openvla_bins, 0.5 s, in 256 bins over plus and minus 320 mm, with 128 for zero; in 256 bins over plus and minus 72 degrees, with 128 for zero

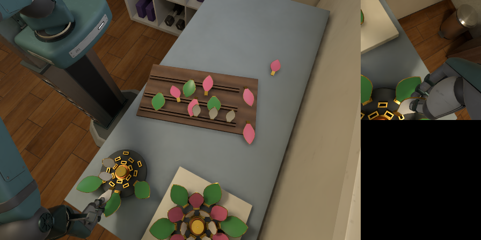R -237 250 539, 16 -24 96, -14 95 26, 0, tips 15 40 124, 21 53 125, 5 55 125. Base. Camera 710, -4 -39 -92

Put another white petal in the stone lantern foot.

130 128 139 129 128 129 0 128 127 128 128 129 128 128 128 128 128 128 128
